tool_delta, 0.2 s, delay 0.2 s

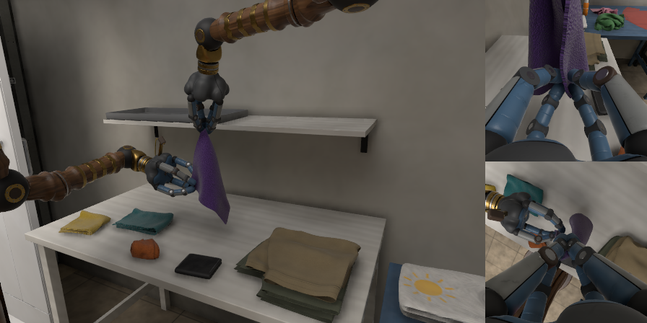R -124 147 1026, -14 93 35, 68 34 -64, 1, tips 0 -7 182, 9 2 183, 2 14 183, -12 -1 181. L -176 337 1023, 88 26 -41, -13 -68 -72, 12, tips 0 16 179, 17 0 179, 0 -15 180, -16 0 179. Base. Camera 545, -1 25 97, 100 3 0

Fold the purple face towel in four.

R500500500500500500499t500524487i468498481m498469480r528501482 L500500500500500500488t500491499i494500500m500511500r511500500 B500500500
